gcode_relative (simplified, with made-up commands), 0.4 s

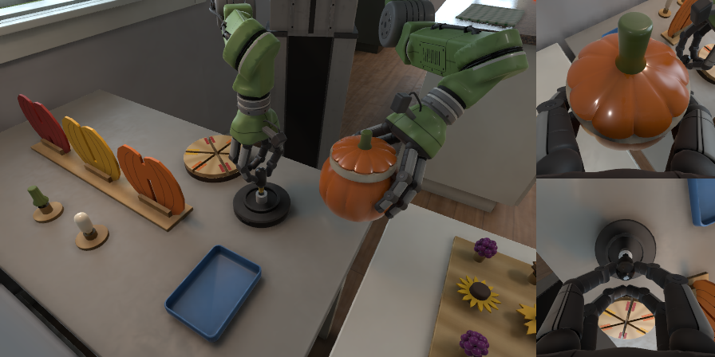R 411 -110 99, 0 0 -100, 66 -75 0, 19, tips 18 -17 146, 18 18 146, -18 6 142, -18 -5 142. L 510 90 172, 29 -63 -72, -90 -43 0, 122, tips 19 70 147, 18 -68 147, -18 -67 147, -18 68 147. Base. Camera 923 -36 528, -75 -7 -66, -9 100 0

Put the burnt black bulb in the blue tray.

T1 G91 G1 X23.5 Y-4.1 Z24.6 A2.1 B-7.0 C-26.5 S4.4
T1 M100 (thumb) 0.0 -4.2 2.0
T1 M100 (index) 0.0 6.2 4.1
T1 M100 (middle) 0.0 5.4 3.1
T1 M100 (ring) 0.0 -5.2 3.1
T2 G91 G1 X0.0 Y0.0 Z0.0 A0.0 B0.0 C0.0 S107.6
